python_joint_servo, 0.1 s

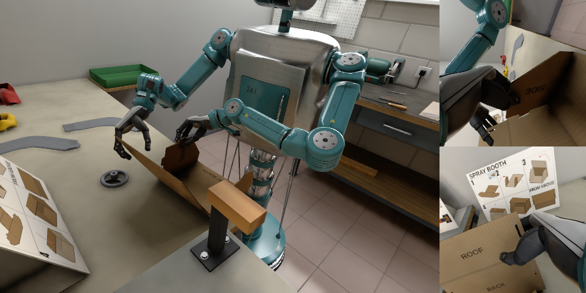R joints 37 25 -23 106 32 -74 90, 582 -137 183, 26 77 -59, 80 -51 -32, 44, tips 15 17 124, 21 76 125, 4 76 125. L joints 65 15 -88 113 21 -49 -1, 407 -129 135, 63 -20 -75, 15 98 -14, 0, tips 14 -40 124, 20 -52 125, 4 -51 125. Torso joints 337. Base. Camera 942 394 588, -71 -48 -52, -61 79 9
right.servo_j([0.640, 0.431, -0.398, 1.849, 0.562, -1.294, 1.572])
right.gripper.move(0.044)
right.move_thumb(0.015, 0.017, 0.124)
right.move_index(0.021, 0.076, 0.125)
right.move_middle(0.004, 0.076, 0.125)
left.servo_j([1.141, 0.264, -1.538, 1.969, 0.358, -0.859, -0.017])
left.gripper.move(0.000)
left.move_thumb(0.014, -0.040, 0.124)
left.move_index(0.020, -0.052, 0.125)
left.move_middle(0.004, -0.051, 0.125)
torso.move(0.337)
base.move(0.000, 0.000, 0.000)

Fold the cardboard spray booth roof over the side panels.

right.servo_j([0.552, 0.518, -0.367, 2.050, 0.587, -1.254, 1.508])
right.gripper.move(0.043)
right.move_index(0.020, 0.075, 0.125)
left.servo_j([1.135, 0.263, -1.547, 1.954, 0.361, -0.852, -0.020])
left.gripper.move(0.001)
left.move_thumb(0.018, -0.067, 0.111)
left.move_index(0.019, -0.033, 0.116)
left.move_middle(0.005, -0.042, 0.120)
